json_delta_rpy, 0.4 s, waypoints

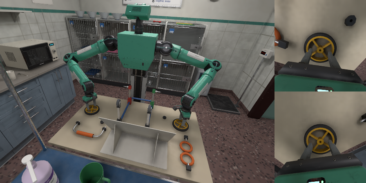R 435 -306 46, 0 -1 -100, 91 -41 0, 56. L 402 465 47, 0 0 -100, -98 -22 0, 55. Base. Camera 1204 249 761, -84 -17 -52, -23 97 5

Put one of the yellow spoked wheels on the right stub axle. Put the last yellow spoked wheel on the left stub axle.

{"right": {"position": {"x": -0.3, "y": -0.8, "z": -29.3}}, "left": {"position": {"x": -0.4, "y": -0.1, "z": -29.8}, "rotation": {"roll": -0.1, "pitch": 0.1, "yaw": 0.0}}, "base": {"forward": -0.1, "left": 0.1, "turn_left": 0.0}}
